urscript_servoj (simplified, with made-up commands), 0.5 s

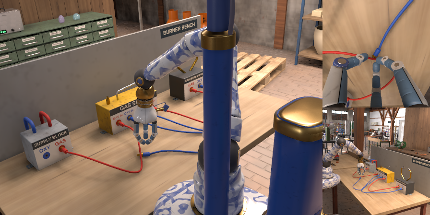R joints 60 37 64 115 -38 51 -118, 467 -58 71, 4 6 -100, -78 63 1, 16, tips 0 -30 147, 8 4 147, -7 4 147. Torso joints 488. Base. Camera -421 579 743, 69 -57 -44, -66 -75 -6
servoj([1.0499, 0.6378, 1.1097, 2.0143, -0.6694, 0.8861, -2.0533])
rq_move(227)
set_thumb([0.000, -0.030, 0.147])
set_index([0.008, 0.004, 0.147])
set_middle([-0.007, 0.004, 0.147])
set_torso([0.488])
set_base([0.000, 0.000, 0.0000])

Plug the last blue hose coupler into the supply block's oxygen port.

servoj([1.0522, 0.6428, 1.1069, 2.0400, -0.6757, 0.8735, -2.0583])
rq_move(228)
set_index([0.007, 0.004, 0.147])
set_base([0.000, 0.000, 0.0002])
